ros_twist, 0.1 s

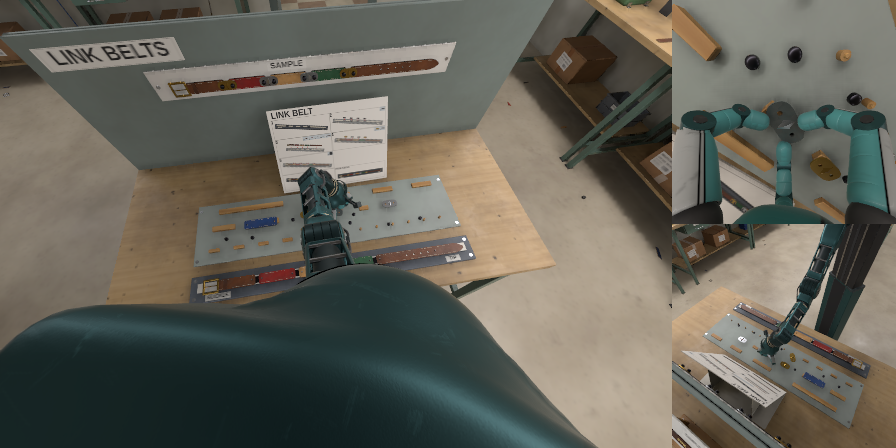R 547 186 7, 0 0 -100, -75 67 0, 36, tips 0 -27 136, 23 13 136, -22 13 136. Base. Head 19 62. Camera 90 20 833, 44 15 -89, 33 -95 0

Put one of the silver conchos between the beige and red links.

twist: {linear: {x: 0.001, y: 0.000, z: 0.033}, angular: {x: 0.00, y: 0.00, z: 0.00}}
gripper: {position: 0.021}
thumb: {thumb_x: 0.000, thumb_y: 0.000, thumb_z: 0.000}
index: {index_x: 0.000, index_y: 0.000, index_z: 0.000}
middle: {middle_x: 0.000, middle_y: 0.000, middle_z: 0.000}
cmd_vel: {linear: {x: 0.000, y: 0.000}, angular: {z: 0.00}}
head: {pan: 0.00, tilt: 0.00}
